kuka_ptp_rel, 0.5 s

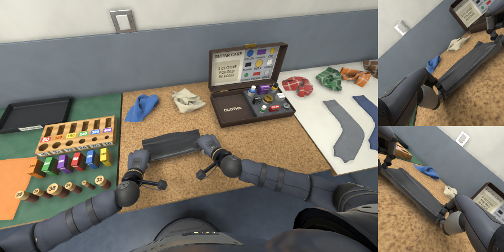R joints 15 42 -63 110 -23 -42 70, 458 -106 28, 35 13 -93, 88 31 37, 0, tips 14 41 123, 17 54 125, 7 45 63, -10 43 56, -22 41 51. L joints 12 41 -67 114 -32 -59 82, 432 121 29, 37 -5 -93, -92 11 -37, 0, tips 16 -40 123, 17 -53 124, 7 -45 63, -10 -43 56, -22 -42 51. Torso joints 810. Base. Head -8 55. Camera 121 -10 691, 57 -8 -82, -14 -99 0

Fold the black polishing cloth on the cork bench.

R: PTP_REL {A1 -1.23, A2 -0.03, A3 0.34, A4 0.22, A5 -1.90, A6 0.15, A7 0.67}
L: PTP_REL {A1 -0.90, A2 -0.02, A3 -0.09, A4 0.12, A5 -1.70, A6 0.03, A7 0.80}
